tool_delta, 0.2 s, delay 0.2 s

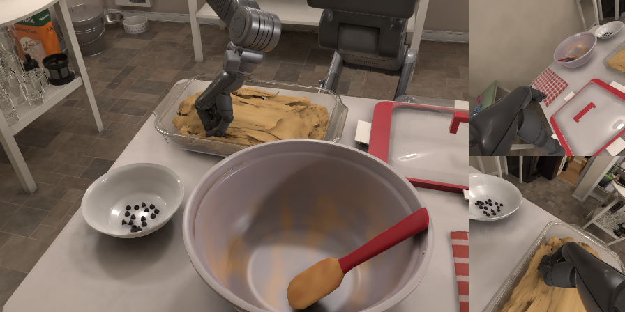R -53 542 714, 17 95 -27, -94 23 23, 0, tips 35 66 100, 21 42 63, 6 39 62, -10 37 57, -22 37 55. L 495 239 676, 0 100 0, 44 0 90, 96, tips 15 12 123, 21 -106 124, 4 -106 125, -13 -107 122, -28 -104 102. Base. Camera 558, -4 64 77, 100 6 0

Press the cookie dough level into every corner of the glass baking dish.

R504507477503499502500t498498505i500500500m500503505r500501503l500500500 L502495501500500500500 B500500498
